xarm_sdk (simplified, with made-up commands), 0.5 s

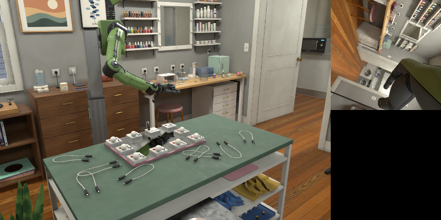R 424 -356 1002, 95 -22 -22, 25 97 8, 13, tips 15 27 124, 15 66 125, 7 44 74, -10 40 66. Base. Camera -233 -2019 1415, 30 91 -29, 95 -32 -2
arm.set_servo_cartesian([424.0, -355.6, 1002.0, 159.7, 76.6, 145.9])
arm.set_gripper_position(111)
arm.move_thumb(14.8, 27.4, 124.4)
arm.move_index(15.1, 66.1, 125.5)
arm.move_middle(6.7, 43.9, 74.3)
arm.move_ring(-10.0, 40.4, 66.1)
base.move(0.0, 0.0, 0.0)

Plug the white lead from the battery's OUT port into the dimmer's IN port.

arm.set_servo_cartesian([424.2, -356.4, 1001.7, 159.3, 76.6, 145.4])
arm.set_gripper_position(109)
arm.move_thumb(15.4, 27.4, 124.3)
arm.move_index(15.1, 66.4, 125.5)
arm.move_middle(6.6, 43.8, 74.1)
arm.move_ring(-10.0, 40.5, 65.9)
base.move(96.7, -13.7, -16.6)
